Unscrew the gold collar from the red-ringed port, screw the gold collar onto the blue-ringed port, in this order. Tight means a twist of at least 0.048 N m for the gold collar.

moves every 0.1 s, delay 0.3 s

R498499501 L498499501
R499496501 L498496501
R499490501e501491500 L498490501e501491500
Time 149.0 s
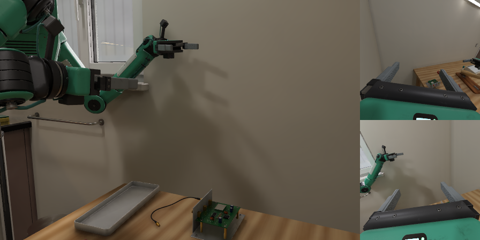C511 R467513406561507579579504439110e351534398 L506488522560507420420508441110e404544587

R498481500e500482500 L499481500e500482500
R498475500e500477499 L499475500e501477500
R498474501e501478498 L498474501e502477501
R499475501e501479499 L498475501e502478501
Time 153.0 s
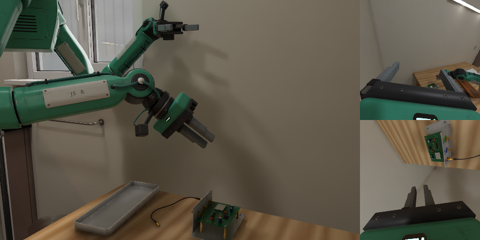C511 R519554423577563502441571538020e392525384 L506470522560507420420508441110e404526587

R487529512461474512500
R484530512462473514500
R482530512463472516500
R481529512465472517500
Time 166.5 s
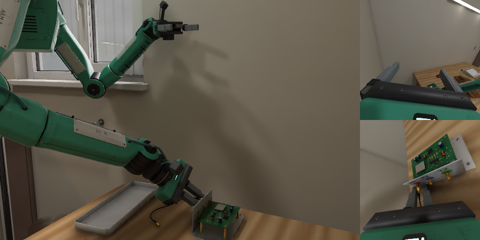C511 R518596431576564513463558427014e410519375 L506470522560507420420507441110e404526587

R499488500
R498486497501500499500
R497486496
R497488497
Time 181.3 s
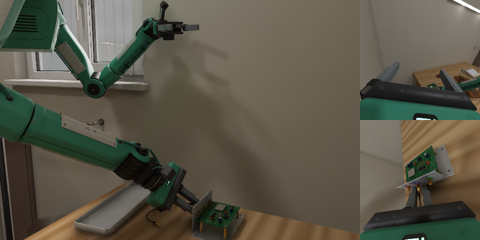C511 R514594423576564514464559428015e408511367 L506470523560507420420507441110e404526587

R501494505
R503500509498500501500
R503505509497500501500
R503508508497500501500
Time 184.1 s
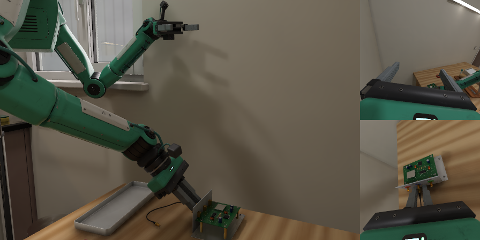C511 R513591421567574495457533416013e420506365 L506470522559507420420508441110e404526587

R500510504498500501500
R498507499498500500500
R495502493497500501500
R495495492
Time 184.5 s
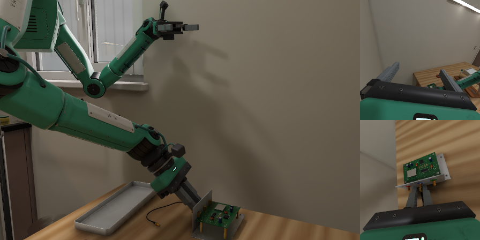C511 R514595423565576492456529415014e422510368 L506470522559507420420507441110e404526587

R496490494498500501500 L497499500
R496488494497500501500
R497487495497500501500
R499491500497501501500e503501501 L498499500
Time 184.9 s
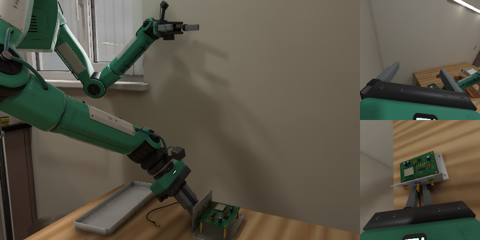C511 R513595422564576491456526414015e423508367 L506470523560507420420507441110e404526588

R502496506497501501500e504508508
R503502508497500501500e505511511
R502507506497500501500
R500511505498500501500
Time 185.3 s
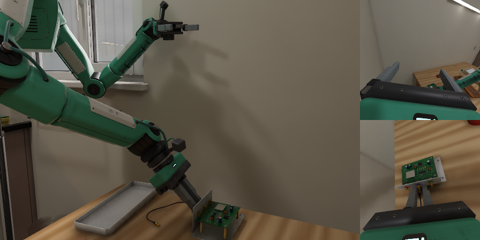C511 R513591421563577487456522413013e424508367 L506470522559507420420507441110e404526587

R500510503498500501500 L499499501
R497506498498500501500
R495501493498500501500
R495495492497500502500
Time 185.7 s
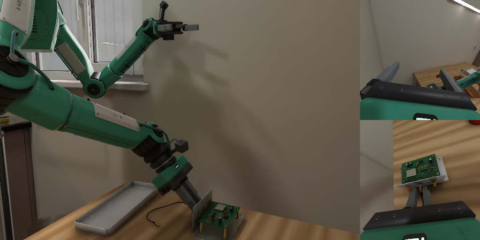C511 R514595423561577484455518412015e425511370 L506470522560507420420508441110e404526588

R496490495497500502500
R496487496497500501500 L497498500
R497487497497500501500
R500491501497500501500
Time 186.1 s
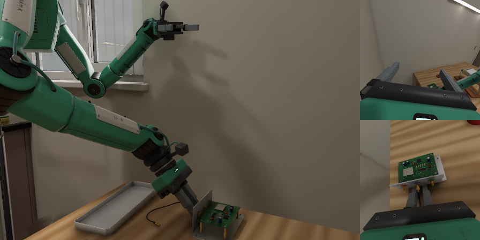C511 R513595421560578482455513412015e425510369 L506470523560507420420507441110e404526588

R502496506497500501500
R502503508497500501500
R501509505
R500511503498500501500 L499500502
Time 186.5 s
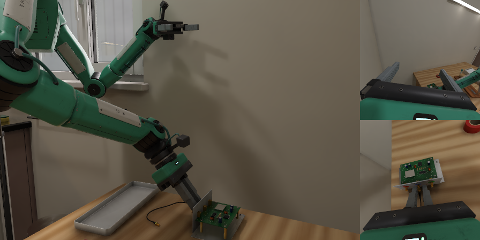C511 R513591421558578479455509411013e427509369 L505470522559507420420508441110e404526588

R500510502498500501500
R499506502
hold
R499500502500500500500
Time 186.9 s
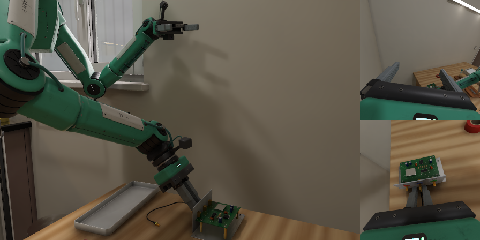C511 R514595422557579476455505411015e428513372 L506470522560507420420508441110e404526588

hold
hold
R499499502
R498498500
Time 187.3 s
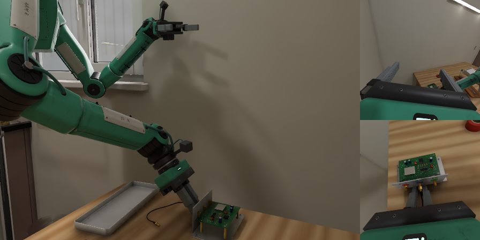C511 R514597422557578475454504411014e428513373 L506470522560507420420507441110e404526588

R496497495498500501500
R495495493496500502500
R495492494495500502500
R497488497495500502500
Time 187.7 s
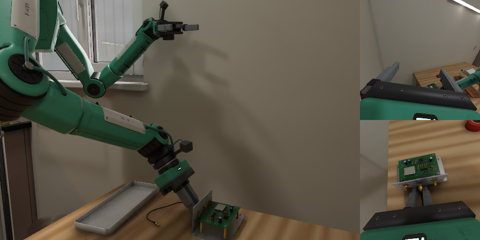C511 R514596422556579475455504411013e428513372 L506470522560507420420507441110e404526588

R498486498495500502500
R499488500495500502500 L497498500
R501494504495500502500
R503501507495500502500 L498499501
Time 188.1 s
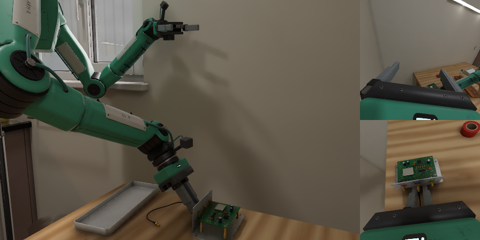C511 R513593421554579470455496411015e430511372 L506470523560507420420507441110e404526588

R502507506496501502500
R500509503496501502500
R499511501496500502500 L499499501
R497508498496499502500
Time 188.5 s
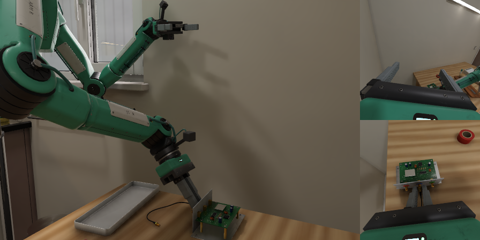C511 R514592422551578464455489411014e432514376 L505470522559507420420508441110e404526588

R495502494496499502500
R495496493496500502500
R497490495496500502500
R498487499496500502500 L497499500
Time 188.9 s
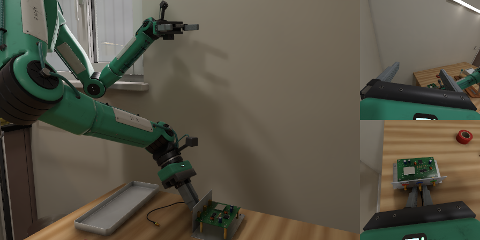C511 R513596421549577459456482412013e433516378 L506470522560507420420507441110e404526588

R499486500495500502500
R499488500496501502500
R499492499
L498499501
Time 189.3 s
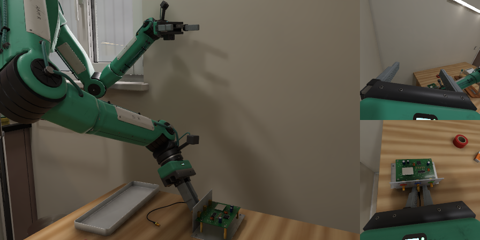C511 R513593421546576455457475413015e434515378 L506470523560507420420507441110e404526588

hold
hold
R498499498490500504500
R498502499482500507500
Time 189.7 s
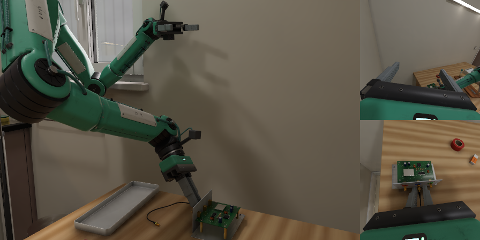C511 R513591421545576453457473414015e435515378 L506470522559507420420507441110e404526588

R498504500482501508500
R499503500485501507486
R500500501491500504500
R498499500 L498499500
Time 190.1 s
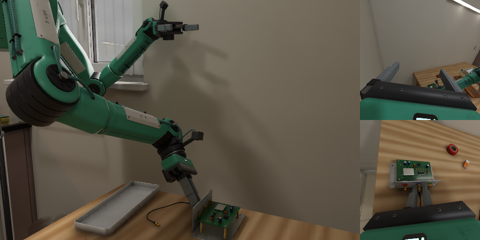C511 R512593421539570440460454421013e439519385 L506470522560507420420507441110e404526588

hold
hold
hold
R498499500502500499500
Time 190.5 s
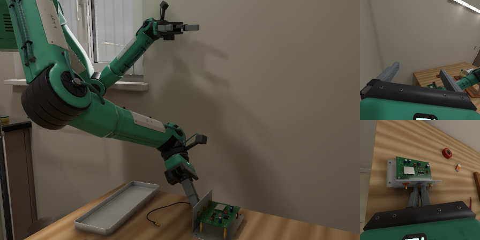C511 R513593421536566435462446425007e441520389 L506470522560507420420507441110e404526588

R498499500505500498500
R498499500508500496500
R498499500511500494500
R498499500513501493500
R498499500514501493500
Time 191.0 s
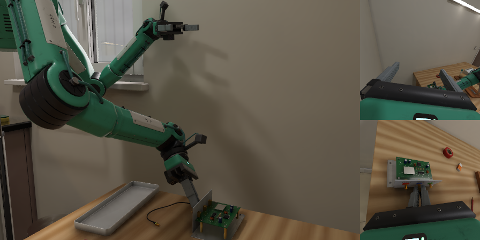C511 R513593421538569438461451422007e440519386 L506471522559507420420507441110e404526588

R498499500513500494500
R498499500511500495500
R498499500508501496500
R498499500505501497500
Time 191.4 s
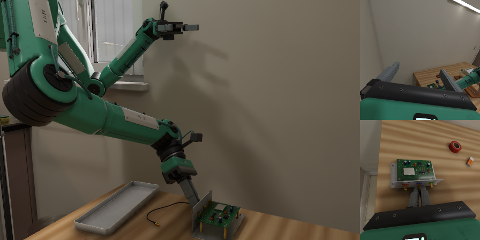C511 R513593421546576453457473414008e435516379 L506470522559507420420507441110e404526588

hold
hold
R498499500501500500512 L498498501
hold
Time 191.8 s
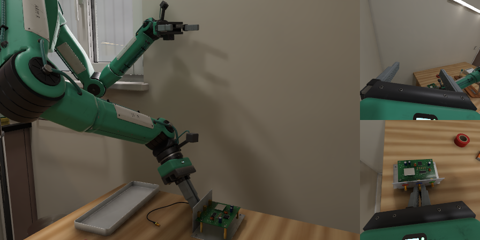C511 R513593421549577459456482412008e433514376 L506470522559507420420507441110e404526588

hold
hold
R499498501
R497494503
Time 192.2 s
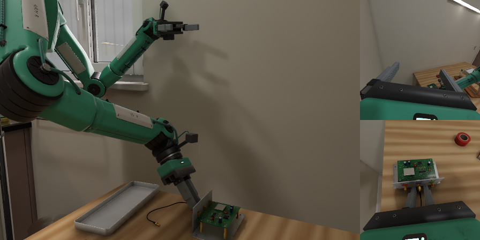C511 R513593421548578460456482412020e433514376 L506470522559507420420507441110e404526588

R493489505500500499540
R489483507501500499500
R485478509502500499500e493497494
R482472510504500498500
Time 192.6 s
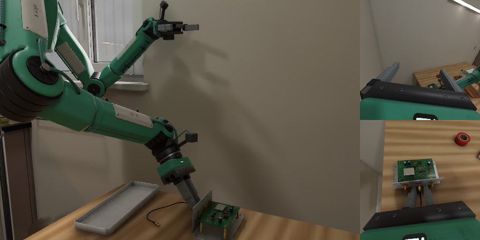C511 R512592422549578460456482412020e433514375 L506470522560507420420507441110e404526588

R480468510505501497500
R480468510506501497500
R481469509507500497500
R483474507506500497500
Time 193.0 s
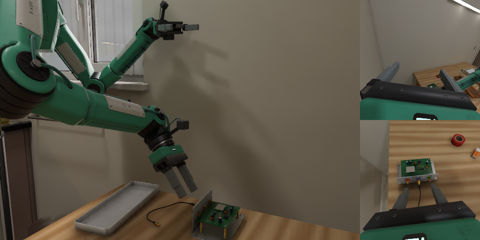C511 R506582426551578463455487411060e429510371 L506470522559507420420507441110e404526588

R487479505505500497500
R492488503
hold
R499499501
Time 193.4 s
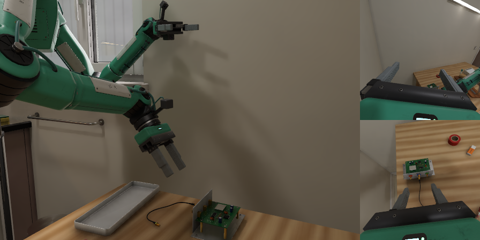C511 R498570429554579471455498411060e427505365 L506470522559507420420507441110e404526588

hold
hold
hold
hold
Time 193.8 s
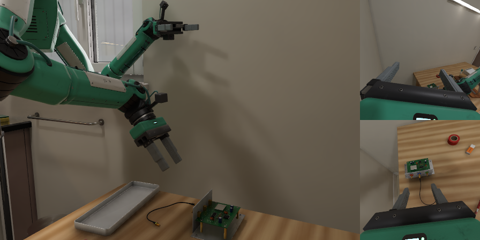C511 R497568430555579472455499411060e426504364 L506470522560507420420507441110e404526588

hold
hold
hold
hold
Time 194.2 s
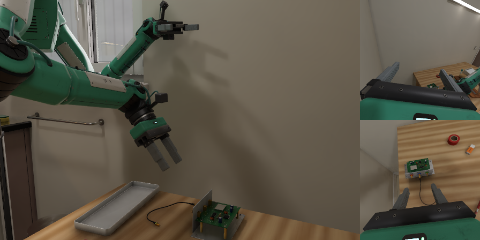C511 R497568430555579472455499411060e426504364 L506470522559507420420507441110e404526588

hold
hold
hold
hold
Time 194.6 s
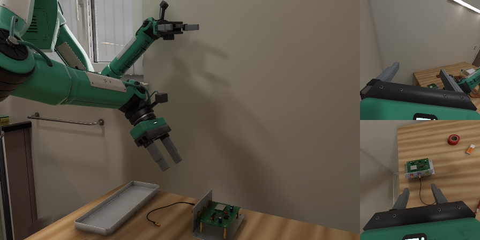C511 R497568430555579472455499411060e426504364 L506470522560507420420507441110e404526588

done
